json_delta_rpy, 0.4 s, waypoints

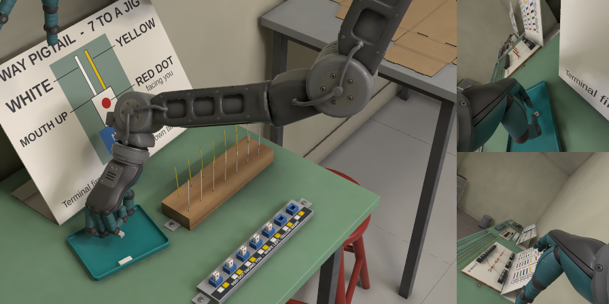R 517 -80 404, 40 7 -91, 90 16 41, 96, tips 15 -12 123, 21 106 124, 4 106 125, -13 107 122. L 448 -9 15, -4 12 -99, -97 -24 1, 8, tips 18 -31 106, 18 -64 108, 6 -44 74, -10 -40 66. Base. Camera 830 818 941, -47 -61 -64, -79 62 -1

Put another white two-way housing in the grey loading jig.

{"right": {"position": {"x": -0.1, "y": 0.2, "z": 0.1}, "rotation": {"roll": 0.0, "pitch": 0.8, "yaw": -0.1}, "thumb": {"thumb_x": 0.0, "thumb_y": 0.1, "thumb_z": 0.0}}, "left": {"position": {"x": 0.3, "y": -2.8, "z": -10.0}, "rotation": {"roll": 0.0, "pitch": 0.0, "yaw": 0.2}, "index": {"index_x": -0.1, "index_y": 0.5, "index_z": 0.5}, "middle": {"middle_x": -0.5, "middle_y": 0.5, "middle_z": 0.3}, "ring": {"ring_x": 0.0, "ring_y": 0.5, "ring_z": -0.1}}, "base": {"forward": -0.6, "left": -0.2, "turn_left": 0.0}}
